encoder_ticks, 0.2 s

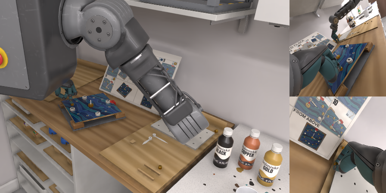R joints 5 41 -25 100 7 -67 63, 515 -358 928, 0 0 -100, 87 -50 0, 2, tips 15 34 124, 16 58 126, 6 44 68, -10 40 60. L joints 46 49 -82 95 116 -27 -71, 454 80 954, 7 -32 -95, -19 93 -33, 0, tips 21 -44 80, 17 -47 124, 7 -44 74, -10 -40 66. Torso joints 621. Base. Camera -503 -438 1522, 88 15 -45, 20 -98 6
2109,2514,1767,3188,2125,1282,2763,2,15,34,124,16,58,126,6,44,68,-10,40,60,2571,2603,1113,3130,3362,1744,1235,0,21,-44,80,17,-47,124,7,-44,74,-10,-40,66,621,0,0,2048

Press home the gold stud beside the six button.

2111,2520,1770,3221,2135,1256,2754,0,16,45,121,18,47,123,6,44,65,-10,41,57,2550,2599,1123,3119,3370,1743,1211,0,21,-44,80,17,-48,125,7,-44,74,-10,-40,67,621,0,0,2048
